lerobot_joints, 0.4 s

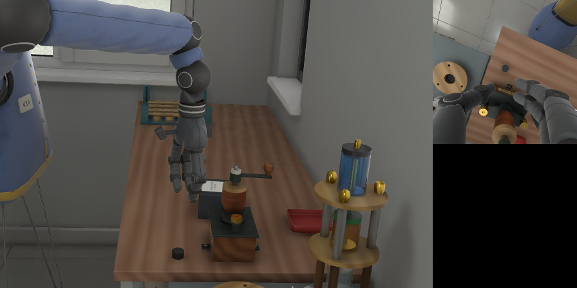R joints 136 53 -127 122 -77 23 39, 624 -343 178, 0 1 -100, -42 91 1, 37, tips 0 -31 176, 15 30 178, -15 29 178. Torso joints 530. Base. Camera 702 -1703 737, -1 95 -31, 100 3 6
{"j1.pos": 135.9, "j2.pos": 52.8, "j3.pos": -126.6, "j4.pos": 122.4, "j5.pos": -77.5, "j6.pos": 22.9, "j7.pos": 38.6, "grip.pos": 25, "thumb_x.pos": 0.0, "thumb_y.pos": -30.7, "thumb_z.pos": 176.5, "index_x.pos": 15.2, "index_y.pos": 29.6, "index_z.pos": 177.8, "middle_x.pos": -15.2, "middle_y.pos": 28.9, "middle_z.pos": 177.7, "t1.pos": 529.7, "forward.pos": 0.0, "left.pos": 0.0, "turn_left.pos": 0.0}

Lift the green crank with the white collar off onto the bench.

{"j1.pos": 138.0, "j2.pos": 44.2, "j3.pos": -128.2, "j4.pos": 112.4, "j5.pos": -75.7, "j6.pos": 30.0, "j7.pos": 35.7, "grip.pos": 25, "thumb_x.pos": 0.0, "thumb_y.pos": -31.2, "thumb_z.pos": 176.4, "index_x.pos": 15.2, "index_y.pos": 29.7, "index_z.pos": 177.7, "middle_x.pos": -15.2, "middle_y.pos": 28.8, "middle_z.pos": 177.7, "t1.pos": 530.0, "forward.pos": -0.1, "left.pos": 0.0, "turn_left.pos": 0.0}
